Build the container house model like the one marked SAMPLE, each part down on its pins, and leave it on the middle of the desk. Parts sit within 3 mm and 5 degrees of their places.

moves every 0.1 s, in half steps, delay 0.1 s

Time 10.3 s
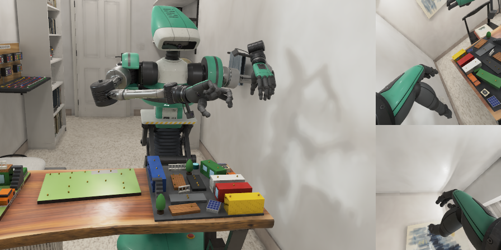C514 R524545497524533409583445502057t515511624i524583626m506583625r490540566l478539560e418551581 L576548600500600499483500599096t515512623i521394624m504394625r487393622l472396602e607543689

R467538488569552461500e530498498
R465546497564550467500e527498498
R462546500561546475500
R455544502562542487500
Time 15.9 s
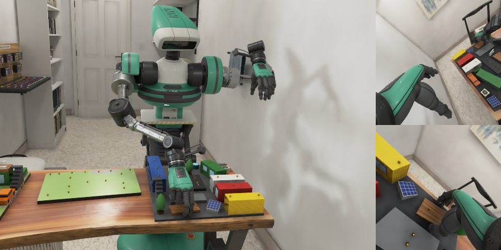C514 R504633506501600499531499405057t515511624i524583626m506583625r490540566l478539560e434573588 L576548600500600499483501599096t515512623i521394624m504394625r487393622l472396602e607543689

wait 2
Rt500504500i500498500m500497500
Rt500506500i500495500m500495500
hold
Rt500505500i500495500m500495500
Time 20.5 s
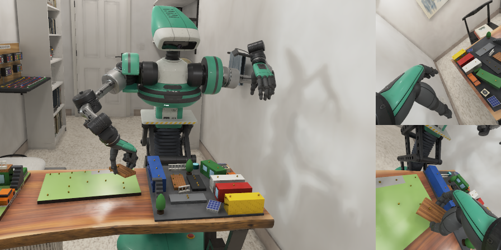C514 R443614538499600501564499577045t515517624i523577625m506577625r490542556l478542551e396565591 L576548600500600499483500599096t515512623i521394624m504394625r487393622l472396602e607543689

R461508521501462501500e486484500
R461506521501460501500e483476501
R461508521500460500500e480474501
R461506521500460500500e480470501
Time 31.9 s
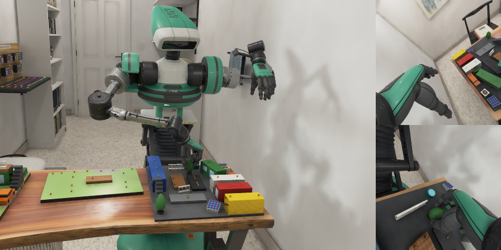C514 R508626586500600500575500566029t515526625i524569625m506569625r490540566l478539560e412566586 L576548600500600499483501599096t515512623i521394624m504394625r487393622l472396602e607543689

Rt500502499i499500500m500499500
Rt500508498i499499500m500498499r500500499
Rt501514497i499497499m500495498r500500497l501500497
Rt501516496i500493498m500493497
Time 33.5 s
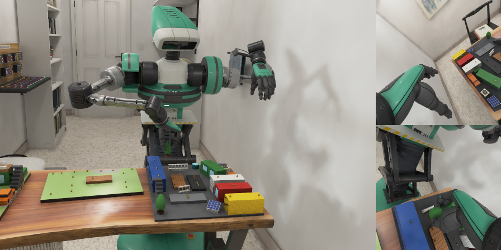C514 R481606587501600499564500576025t515528624i524568625m506567625r490541557l479540552e391557591 L576548600500600499483501599096t515512623i521394624m504394625r487393622l472396602e607543689

R395494504501482501500r499502499l500501499
R398514504501482501500e439482547
R405530505501484501500e449484546
R418540503501486501500
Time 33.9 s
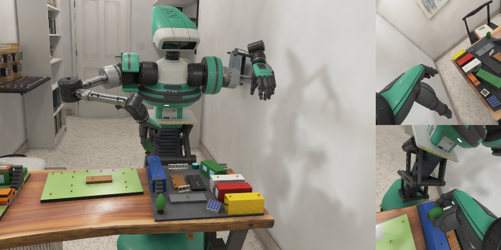C514 R460606587501600499555500584025t515528624i524568625m506567625r490543556l478541551e377553601 L576548600500600499483501599096t515512623i521394624m504394625r487393622l472396602e607543689

R434544504500488503500
R451544503500492503500
R469542501500496500500
R483536501500498500500
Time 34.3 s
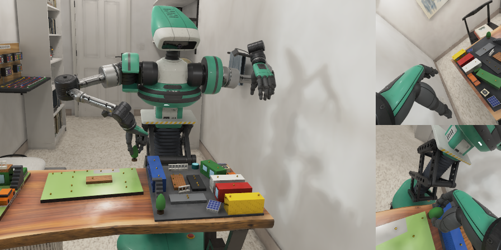C514 R447616588500600500549500587025t515528624i524568625m506567625r489543556l478541551e370552608 L576548600500600499483501599096t515512623i521394624m504394625r487393622l472396602e607543689

R492526500
R497514500
R500506500
hold
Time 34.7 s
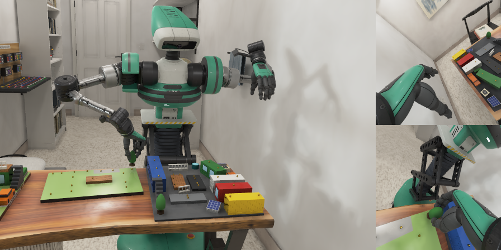C514 R445620588500600500548501588025t515528624i524568625m506567625r489543556l478541551e370553609 L576548600500600499483501599096t515512623i521394624m504394625r487393622l472396602e607543689

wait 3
Rt501513497i498492498l500501500
hold
hold
R499502499501500499500
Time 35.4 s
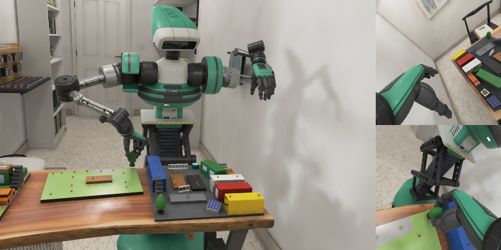C514 R445621588500600499548501588025t515528624i524568625m506567625r489543556l478542551e370553609 L576548600500600499483501599096t515512623i521394624m504394625r487393622l472396602e607543689

R497506497501500496500
R498508496503500494500
R498508496503500494500
R499506499
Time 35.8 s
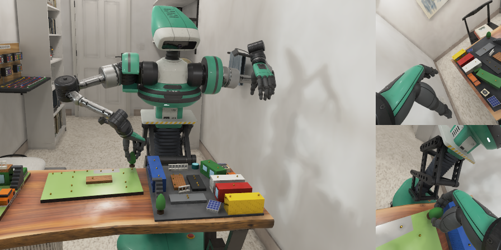C514 R445622588502600501548498588025t515528624i524568625m506567625r489543556l478542551e369554609 L576548600500600499483501599096t515512623i521394624m504394625r487393622l472396602e607543689

R499506501
R500506500
R500508500
R500508500
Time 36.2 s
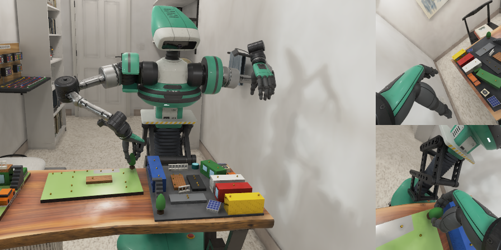C514 R445623587504600501548497588025t515528624i524568625m506567625r489543556l478542551e370554609 L576548600500600499483501599096t515512623i521394624m504394625r487393622l472396602e607543689

R500508500
R500506500
hold
hold
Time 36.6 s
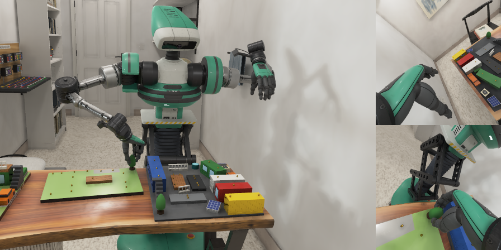C514 R445625587504600501548497588025t515528624i524568625m506567625r489543556l478542551e370555609 L576548600500600499483501599096t515512623i521394624m504394625r487393622l472396602e607543689

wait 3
Rt500508498i499496499m500496499
Rt500501500i500499500m500499500
R500498500t500499500i500501500m500501500
Rt500499500i500502500m500502500
Rt500498500i500502500m500502500
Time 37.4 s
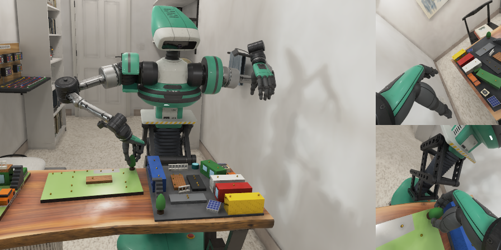C514 R445625587504600501548497588027t515526625i524569625m506568625r489543556l478542551e370555609 L576548600500600499483501599096t515512623i521394624m504394625r487393622l472396602e607543689

R500496500t500498500i500503500m500503500
R500484500t500496500i500503500m500503500
R501470501t500496500r500499502l500499501
R506452503i500501500r500498506l501497503
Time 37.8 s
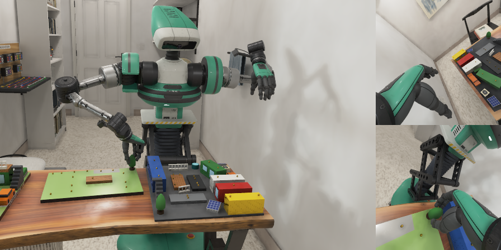C514 R445623587504600501548497588033t515524625i524572625m506571625r489543556l478542551e370555609 L576548600500600499483501599096t515512623i521394624m504394625r487393622l472396602e607543689

R514440502t500497500i500501500m500502500r500499504l501498506
R531448507501498501500i500501500r501497504l501499504
R553464511500496503500r501498504l501500502e524498468
R577484517499494501500i500501500l500500502e544510453
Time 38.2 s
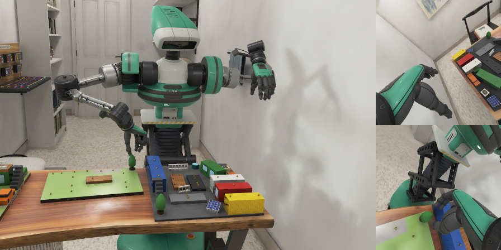C514 R448613588503600501548497588038t515520625i524573625m506573625r490541561l478540556e370552608 L576548600500600499483501599096t515512623i521394624m504394625r487393622l472396602e607543689

R594498522499492501500r500500502e559520446
R604506526500492500500r500500502l500500502e573528442
R606508525500494500500l500500502e582526445
R606514525500494500500r500500502e587526450
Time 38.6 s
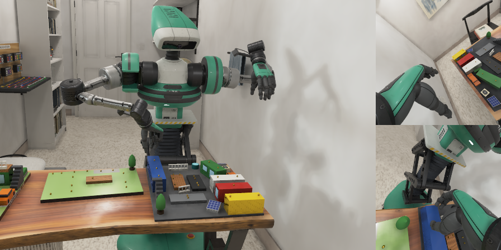C514 R467612592502600501543498590039t515520624i524574625m506574625r490540564l478540557e381556597 L576548600500600499483501599096t515512623i521394624m504394625r487393622l472396602e607543689

R606518525499492501500l501500502e593526456
R604520526499492501500e598526463
R604522526499494499500r500501500e598524471
R600522525499494499500e597520478
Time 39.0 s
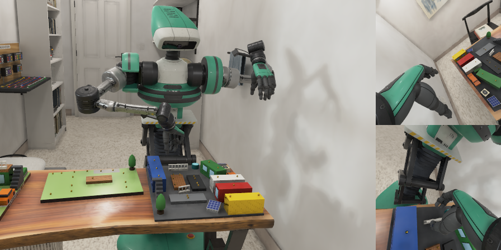C514 R489615598500600501538499592039t515520625i524574625m506574625r490540566l479539560e401561588 L576548600500600499483500599096t515512623i521394624m504394625r487393622l472396602e607543689

R594522522499494499500e596518485
R583524520497494500500e585516494
R567530516499496499500e569516502
R544534511500496500500
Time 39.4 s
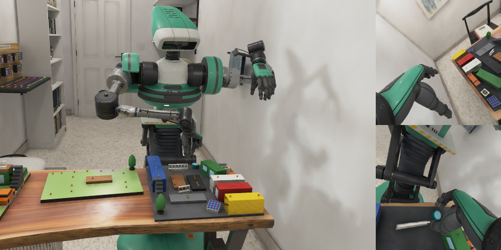C514 R508620602500600500534500594039t515520625i524574625m506574625r491540566l479540560e421565584 L576548600500600499483501599096t515512623i521394624m504394625r487393622l472396602e607543689

R524538506
R511530502
R506522503
hold
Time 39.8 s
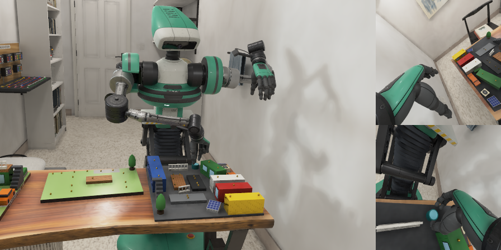C514 R515627604499600500532500595039t515520625i524574625m506574625r491540566l479540560e429568586 L576548600500600499483501599096t515512623i521394624m504394625r487393622l472396602e607543689

hold
hold
hold
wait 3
R500508500
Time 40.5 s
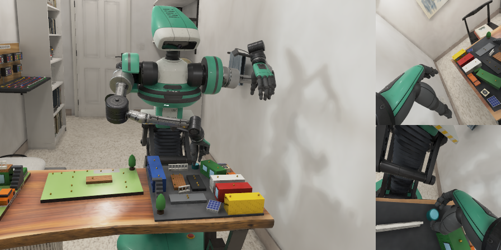C514 R516628604500600500532500595039t515520625i524574625m506574625r491540566l479540560e429569586 L576548600500600499483501599096t515512623i521394624m504394625r487393622l472396602e607543689

R500514500
R499518501499500499500
R499516501
R499514501
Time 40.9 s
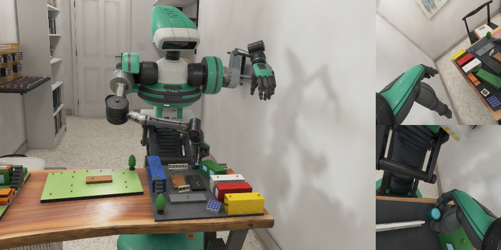C514 R515631604500600499532501595039t515520625i524574625m506574625r491540566l479540560e429570586 L576548600500600499483501599096t515512623i521394624m504394625r487393622l472396602e607543689

R500508500
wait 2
R500500500t500503500i500497500m501497500
Rt500505500i500495500m501495500
Rt500505500m500495500
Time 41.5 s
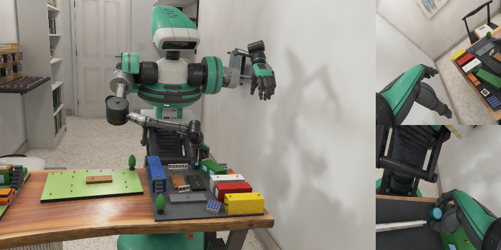C514 R515633604500600499532501595039t515520625i524574625m506573625r491540566l479540560e429571587 L576548600500600499483501599096t515512623i521394624m504394625r487393622l472396602e607543689

Rt500505500i500495500m500494500
Rt500505500i500495500m500494500
Rt500500499i500495500m500499500
Rt500504499i500499500m500498499
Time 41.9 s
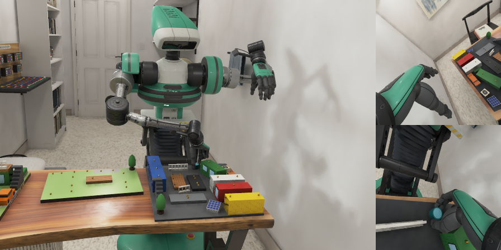C514 R515633604500600499532501595029t515524625i524568625m506568626r491540566l479540560e429571587 L576548600500600499483501599096t515512623i521394624m504394625r487393622l472396602e607543689

Rt501511498i499498499m500496498r499500498l500500498
Rt502517496i499496498m500493497r500500497
Ri499494498l500500497
R500498500t501515496i499492498m499492497r500500497
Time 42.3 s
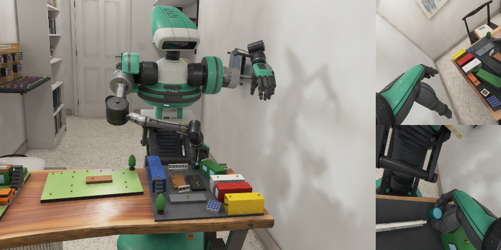C514 R515633604500600499532501595028t515525624i524568625m507568626r490540564l479540559e429571587 L576548600500600499483501599096t515512623i521394624m504394625r487393622l472396602e607543689

R500486500r500500497l501500498
R497470497500502500500l501501498
R487450493500504500500r500500497l501501498
R474438490500506500500e467470486
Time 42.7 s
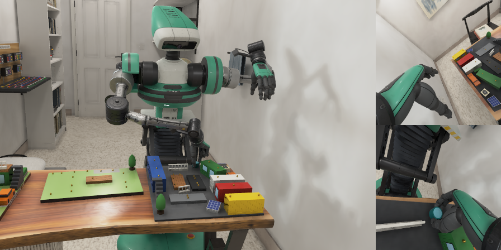C514 R515630604500600499533501594027t515526624i524568625m506568625r490540561l479540556e429570586 L576548600500600499483501599096t515512623i521394624m504394625r487393622l472396602e607543689

R451438476500512500500r500500497l500500498e440466488
R428450466501520501500
R411464458501524501500r500501498l500500498
R404474454501524501500
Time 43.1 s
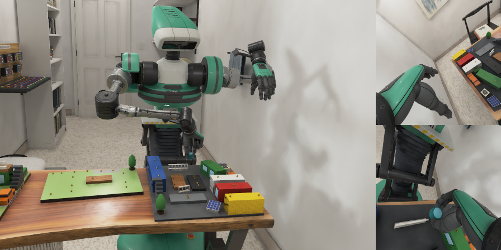C514 R506618599500600499541501591027t515526624i524568625m506568625r491540558l479540553e416564585 L576548600500600499483501599096t515512623i521394624m504394625r487393622l472396602e607543689

R402478452500526500500
R402480452500526500500t500514496r499501499l500501499e401472533
R402480452501526501500
R402484452501526501500
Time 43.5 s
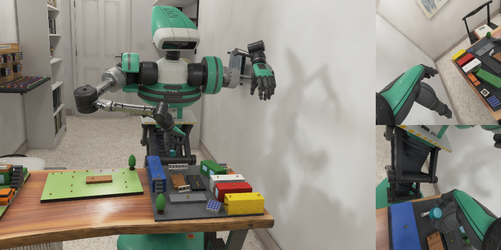C514 R486613589501600499557500582027t515526624i524568625m506568625r490541557l479541552e394560590 L576548600500600499483501599096t515512623i521394624m504394625r487393622l472396602e607543689

R401494451500526503500r500501499l500501499
R401502451499526501500
R401508451500526500500
R401512454501526501500e446476549
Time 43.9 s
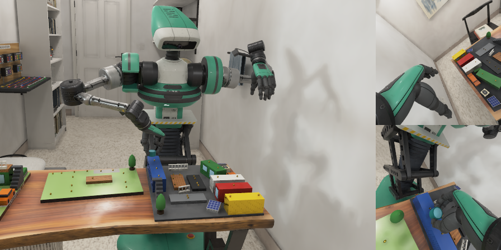C514 R465611579500600499572501569027t515526624i524568625m506567625r490542556l478542551e378555601 L576548600500600499483501599096t515512623i521394624m504394625r487393622l472396602e607543689

R401514451500526503500
R401512451499526501500
R401514451500526500500
R402514452500524500500
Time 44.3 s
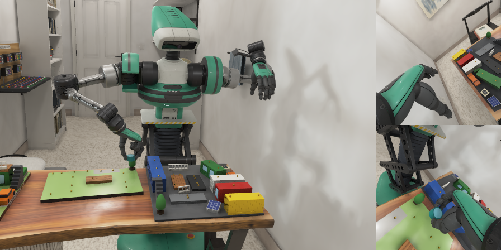C514 R444614569500600500584501555027t515526624i524568625m506567625r490542556l478542551e368551611 L576548600500600499483501599096t515512623i521394624m504394625r487393622l472396602e607543689

R405514455500524500500
R409512456499524501500
R419512460499522501500
R431514466500518500500
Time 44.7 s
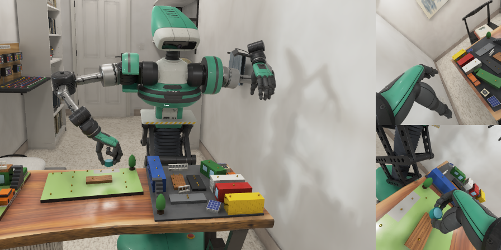C514 R424617559500600500592500539027t515526624i524568625m506567625r490542556l478542551e363549617 L576548600500600499483501599096t515512623i521394624m504394625r487393622l472396602e607543689

R451522476500512500500
R470530485499508501500
R486528492
R493522496
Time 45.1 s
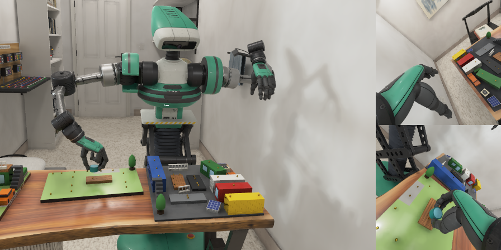C514 R413622554500600500596500529027t515526624i524568625m506567625r490542556l478542551e363549618 L576548600500600499483501599096t515512623i521394624m504394625r487393622l472396602e607543689

hold
hold
R500500500500502500500
hold
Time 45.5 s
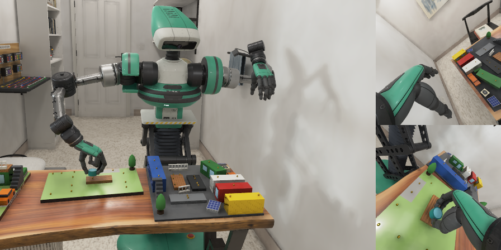C514 R412625553500600499596501529027t515526624i524568625m506567625r490542556l478542551e363550617 L576548600500600499483501599096t515512623i521394624m504394625r487393622l472396602e607543689

hold
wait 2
R500500500
R500506500
R497510500
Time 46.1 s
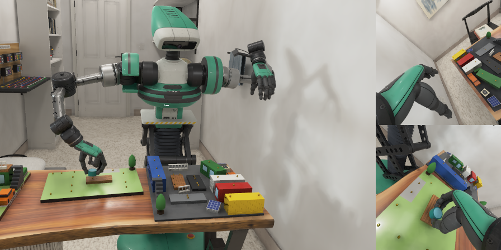C514 R412625553500600500596501528027t515526624i524568625m506567625r490542556l478542551e363550617 L576548600500600499483501599096t515512623i521394624m504394625r487393622l472396602e607543689

R497512500
R500510500501500499500e503498494
R501510501
R500508500
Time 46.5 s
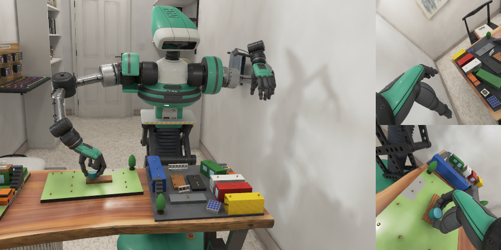C514 R412627553500600500596500528027t515526624i524568625m506567625r490542556l478542551e364551617 L576548600500600499483501599096t515512623i521394624m504394625r487393622l472396602e607543689

R500508500
R500506500
hold
hold
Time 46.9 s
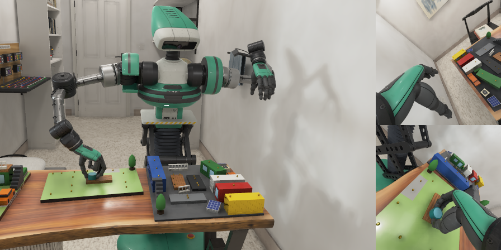C514 R412629553500600500596500528027t515526624i524568625m506567625r490542556l478542551e364551616 L576548600500600499483501599096t515512623i521394624m504394625r487393622l472396602e607543689

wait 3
Rt501510498i499495499m500494498
Rt500503500i500498500m500498500
R500498500t500499500i500501500m500501500
Rt500499500i500502500m500502500
Rt500499500i500502500m500502500
R500496500t500498500i500503500m500503500
R500484500t500496500i500503500m500503500
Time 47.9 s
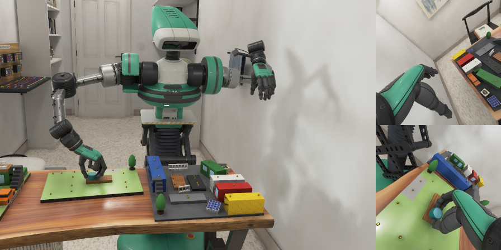C514 R412629553500600500596500528031t514523624i524570625m506569625r490542556l478542551e364551616 L576548600500600499483501599096t515512623i521394624m504394625r487393622l472396602e607543689

R503472500t500497500m500504500r500499502l500499501
R510458504i500502500r500497503l500500503
R521450506t501498500i500502500r500499506l500499504
R541456511500502500500t501493500i500507500m500507500r500499504l501498506
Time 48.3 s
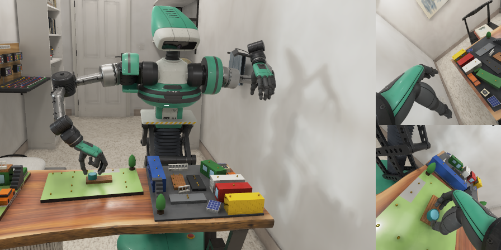C514 R413624553500600500596500528038t514520624i524573625m506573626r490541557l478542552e363549617 L576548600500600499483500599096t515512623i521394624m504394625r487393622l472396602e607543689

R566468518t501490500i500510500m500510500r500500503l500498503
R586476522500504500500r500500502l500499502
R597480528500504500500r500500502l500500502
R601486529500504500500r500500502
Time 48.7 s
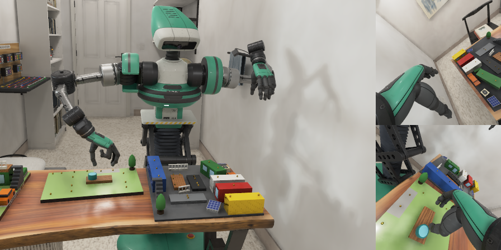C514 R425616557500600500596500526055t515512624i524582625m506582626r490540562l478540557e363548617 L576548600500600499483501599096t515512623i521394624m504394625r487393622l472396602e607543689

R603490528r500500502e517506473
R603492528500504500500r500500502
R601494529500504500500r500500502l501499501
R599496529
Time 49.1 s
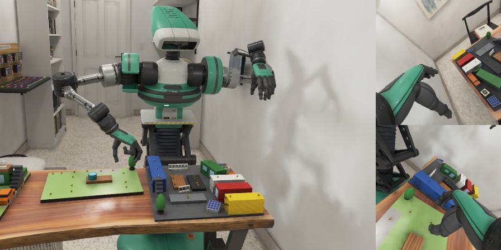C514 R446614563499600500597501524058t515510624i524583625m506584626r490540564l478540559e366550612 L576548600500600499483500599096t515512623i521394624m504394625r487393622l472396602e607543689

R593500526499504499500
R580506523
R567512519e531512469
R547522514501502499500
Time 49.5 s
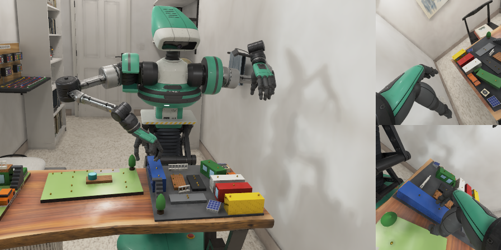C514 R466614568499600500598501522058t515510624i524583625m506584626r490540566l479539560e373554605 L576548600500600499483501599096t515512623i521394624m504394625r487393622l472396602e607543689

R529528507
R513528504
R504520501
R501510501
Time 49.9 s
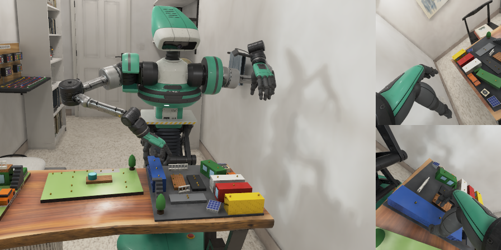C514 R473619570500600500598500521058t515510624i524583625m506584626r490540566l479539560e377556601 L576548600500600499483501599096t515512623i521394624m504394625r487393622l472396602e607543689

hold
hold
hold
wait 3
R500508500
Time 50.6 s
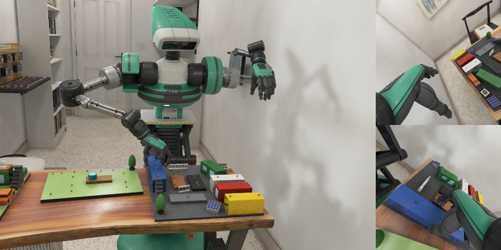C514 R473620570500600500598500521058t515510624i524583625m506584626r490540566l479539560e377557601 L576548600500600499483501599096t515512623i521394624m504394625r487393622l472396602e607543689

R499516501
R499520501
R500520500
R500516500
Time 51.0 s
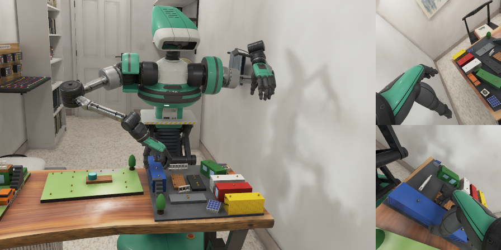C514 R473623571500600500598500521058t515510624i524583625m506584626r490540566l479539560e378558601 L576548600500600499483501599096t515512623i521394624m504394625r487393622l472396602e607543689

R500510500
R500504500
hold
hold
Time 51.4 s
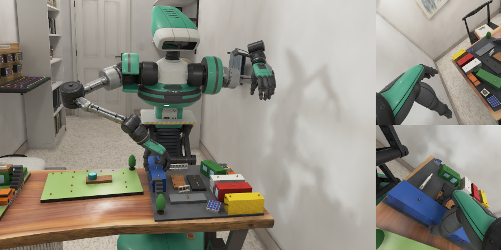C514 R473625570500600500598500521058t515510624i524583625m506584626r490540566l479539560e378559601 L576548600500600499483501599096t515512623i521394624m504394625r487393622l472396602e607543689

Rt500505500i500495500m500495500
hold
Rt500505500i500495500m500495500
Rt500504500i500495500m501495500
Rt500504500i500499500m501495500
Rt500503500i500499500m500498499
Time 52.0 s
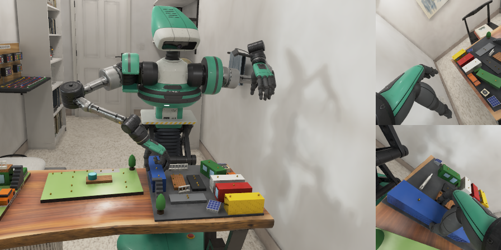C514 R473625570500600500598500521048t515514624i524578625m507578626r490540566l479539560e378559601 L576548600500600499483501599096t515512623i521394624m504394625r487393622l472396602e607543689

Rt500512498i499495499m500495498r500500498l500500498
Rt501521496i499490498m499491497r500500497
R500492500t501523495i499489498m500489497l501500497
R500478500t502523495i499487498m500488497r500500497
R499452499r500500497l501501497
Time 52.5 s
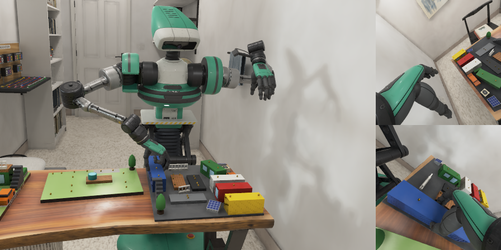C514 R473625570500600500598500521046t515517624i524577625m506577625r490540563l479539557e378559601 L576548600500600499483500599096t515512623i521394624m504394625r487393622l472396602e607543689

R497428497499496499500m499487497
R494410495500492500500m499488497r500500497l500500498
R488406492500488500500r500500497l500500498e494464495
R481420485500480500500
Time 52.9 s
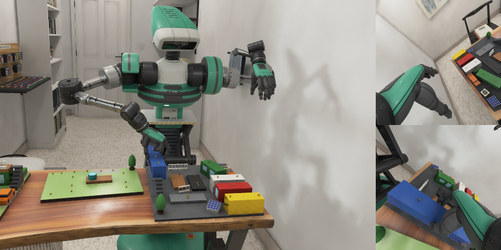C514 R472610570500600500597500524046t516516624i524577625m506577625r491540560l479540554e376555602 L576548600500600499483501599096t515512623i521394624m504394625r487393622l472396602e607543689

R472446480500472500500r500501498l500501498
R465468476500466500500
R459480473500462500500
R458490472501460501500r499501499l500501499
